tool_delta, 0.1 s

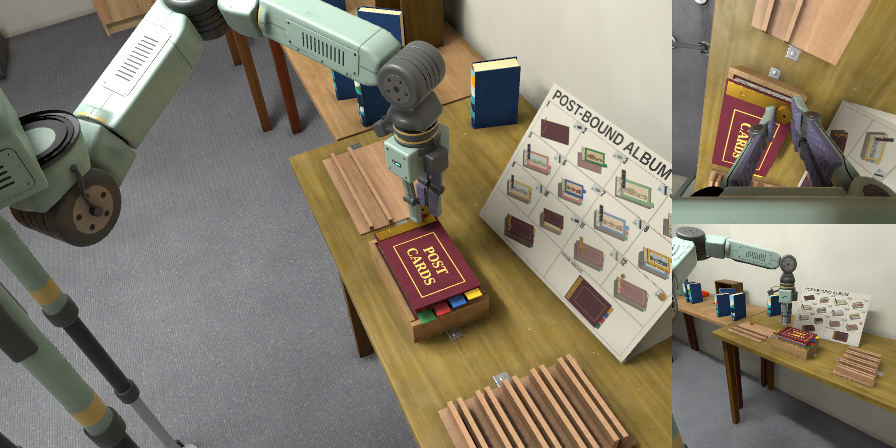R 30 711 713, 0 100 0, 76 0 65, 18. Camera 817, -11 71 70, 99 15 0

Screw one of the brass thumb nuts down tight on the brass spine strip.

R500500503500500500482
